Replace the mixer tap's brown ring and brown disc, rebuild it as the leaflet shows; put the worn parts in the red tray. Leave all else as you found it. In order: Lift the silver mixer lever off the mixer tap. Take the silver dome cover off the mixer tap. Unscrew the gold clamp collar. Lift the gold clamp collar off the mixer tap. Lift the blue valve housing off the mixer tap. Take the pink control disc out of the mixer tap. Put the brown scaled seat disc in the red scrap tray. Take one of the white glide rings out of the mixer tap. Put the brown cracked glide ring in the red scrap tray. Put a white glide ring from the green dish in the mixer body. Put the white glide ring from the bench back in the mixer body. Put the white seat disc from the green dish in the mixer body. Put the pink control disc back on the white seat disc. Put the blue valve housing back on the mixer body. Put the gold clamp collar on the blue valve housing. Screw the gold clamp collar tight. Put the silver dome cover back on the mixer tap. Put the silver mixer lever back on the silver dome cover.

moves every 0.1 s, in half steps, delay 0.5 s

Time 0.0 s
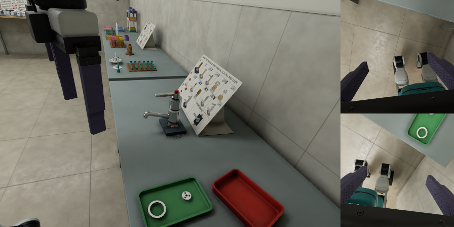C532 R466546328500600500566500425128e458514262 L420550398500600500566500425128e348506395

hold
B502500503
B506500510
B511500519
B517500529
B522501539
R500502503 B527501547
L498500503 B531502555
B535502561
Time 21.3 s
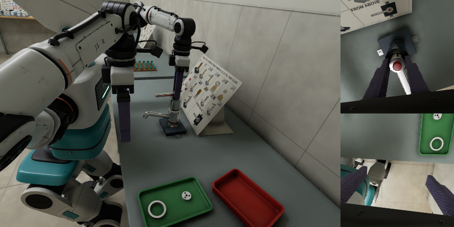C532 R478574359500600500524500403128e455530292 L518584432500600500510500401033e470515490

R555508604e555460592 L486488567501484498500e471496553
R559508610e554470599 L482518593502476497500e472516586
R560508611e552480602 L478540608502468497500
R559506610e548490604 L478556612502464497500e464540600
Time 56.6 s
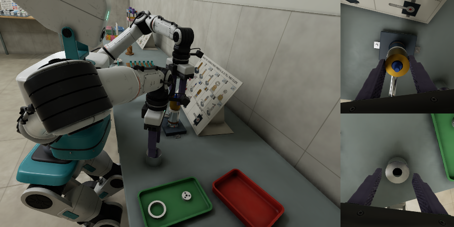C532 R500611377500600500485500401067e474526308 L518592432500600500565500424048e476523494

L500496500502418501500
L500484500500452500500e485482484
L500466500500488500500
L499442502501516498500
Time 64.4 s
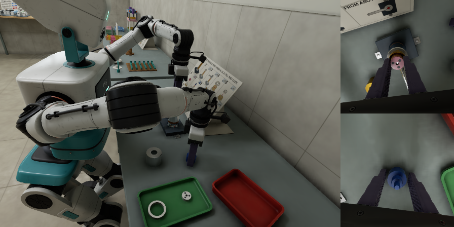C532 R536627381500600500479500402048e492537324 L518593432500600500510500401027e479528496

R495410514500496500500e481466509 L473474547500488500500
R489414529501488498500e486468519 L459502569500482500500
R480426557500478497500 L449528587500476500500
R470438585498468496500 L442546596500472503500e442522594
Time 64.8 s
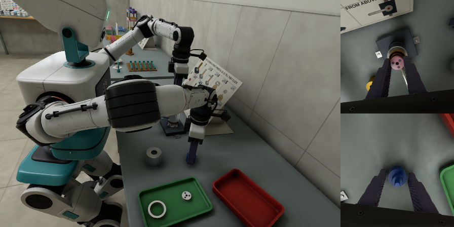C532 R536623381500600500479500402048e491536324 L518590432500600500510500401027e479527496

R465446599499464494500 L442560596500472503500e437530590
R462452603500462493500 L443566592502470501500
R461462608502462494500 L445572589502470501500
R462474611501462496500e501488577 L452576584502472501500
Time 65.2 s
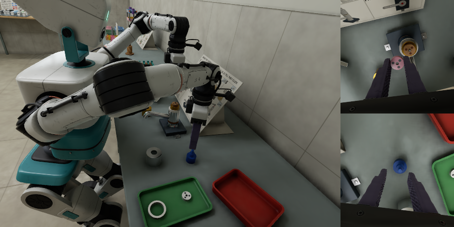C532 R535607383501600500481501402046e487529325 L513584440501600500517500401027e472525506

R465490603501468496500e498492575 L459580569502476501500
R468500588502474497500e497500565 L468578551502482501500
R477504562503484500500 L482562529502490501500
R487504538 L492540514
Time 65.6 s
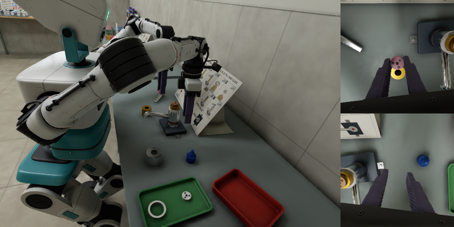C532 R527592404505600501510500400040e487523339 L500597463501600500540499408027e458532526

R495502516 L498518503500498500500
R499500504
R500500500501500498500 L500500500500500500500
hold
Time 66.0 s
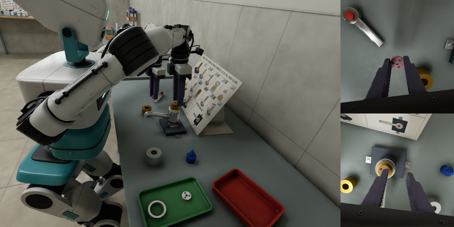C532 R519589427508600502534500406040e487522355 L491615478500600500556500417027e447545539

R500500500
R500502500 L500502500
R500512500 L500512500
R500522500 L500526500
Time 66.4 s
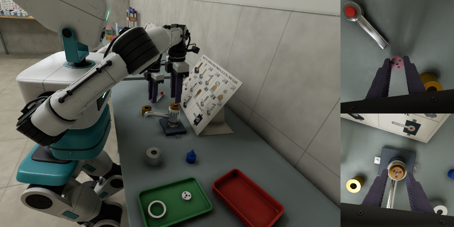C532 R518589432508600503536500407040e487523359 L489620480500600500558500419027e446549541

R500524500 L502530501
R500522500 L500526500
R500514500 L498516499e500496500
R500506500500500500460 L500508500500500500512e501494498
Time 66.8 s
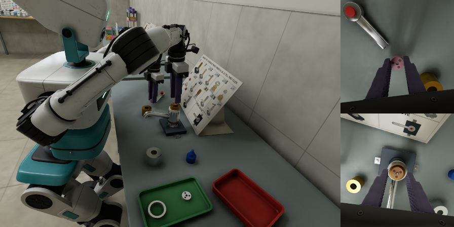C532 R518589432508600504536500407040e487522359 L489620480500600500558500418027e446549541

R500502500
hold
hold
hold
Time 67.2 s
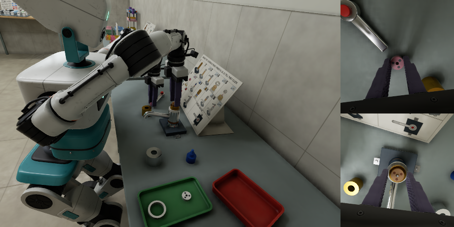C532 R518594432508600504536500407040e488524359 L490626480500600500558500418027e447551541

hold
R500498500
R500486500
R501470498 L500498500
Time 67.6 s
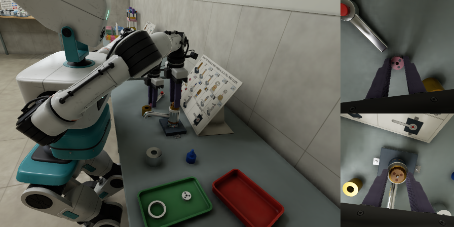C532 R518595432508600504536500407032e488524359 L489627480500600500558500418035e447550541

R505450494 L500484500
R509440484500502500500e485482497 L501464498500502500523
R520458465499506502500e489486482 L505436489500504500500
R534484443499510502500 L512416479500508500500
R549504419500518500500 L531412451500518500500
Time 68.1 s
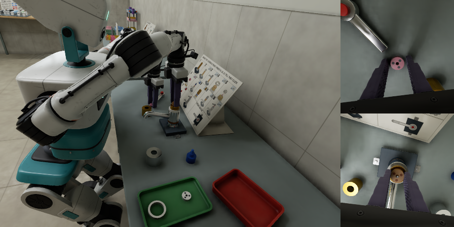C532 R518594432508600504536500407028e488524359 L490627480500600500558500418039e447550541

R559516402500524500500e505508432 L545418424500528500500
R562524394500528500500e504510434 L553422410500532500500
R562526394498528499500e504516436 L557426405500534500500
R561530396498528499500e504520441 L560438400500534500500
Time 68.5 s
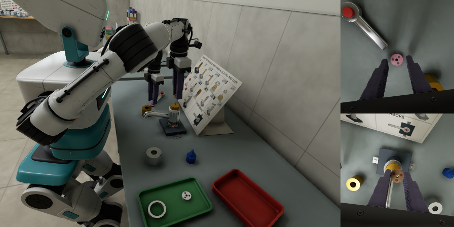C532 R519584430508600503535500406028e486521357 L490621480500600500557500418039e446547540

R564530395498528499500e504522446 L561452396500532500500
R564530395500528500500e502522452 L561472399498530499500
R562530394500528500500e503524458 L557492408498526499500
R564530395498528499500e506526465 L541502433498514499500
